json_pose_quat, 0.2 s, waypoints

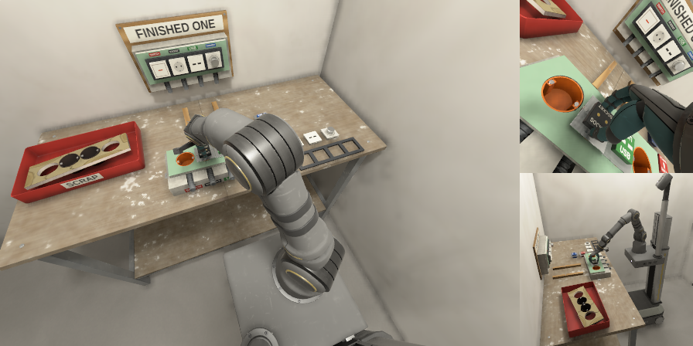R 536 159 84, 0 0 -100, 100 -1 0, 38, tips 13 14 104, 20 64 105, 6 64 105. Base. Camera 7 135 642, 54 -20 -82, -34 -94 0
{"arm": {"position": [0.536, 0.159, 0.084], "rotation": [0.002, -0.710, -0.704, -0.001], "gripper": 0.038, "thumb": [0.013, 0.014, 0.104], "index": [0.020, 0.064, 0.105], "middle": [0.006, 0.064, 0.105]}, "base": [0.000, 0.000, 0.000]}

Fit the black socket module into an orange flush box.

{"arm": {"position": [0.536, 0.160, 0.082], "gripper": 0.023, "thumb": [0.016, 0.051, 0.091], "index": [0.018, 0.044, 0.100], "middle": [0.005, 0.046, 0.099]}}
